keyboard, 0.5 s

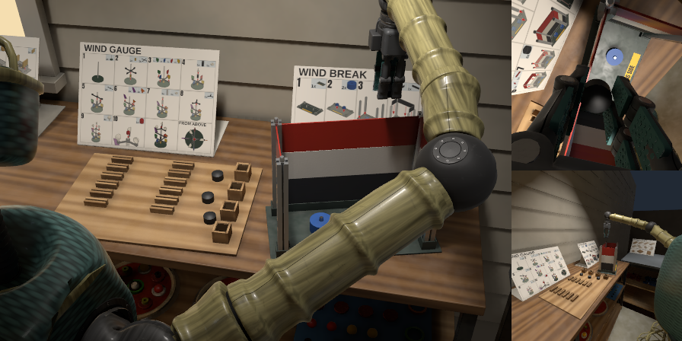R 265 680 1184, -1 100 -1, 6 -1 -100, 29. Base. Camera 1040, -2 61 80, 100 3 0

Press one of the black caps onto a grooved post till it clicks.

> d87 f1 w14 x10
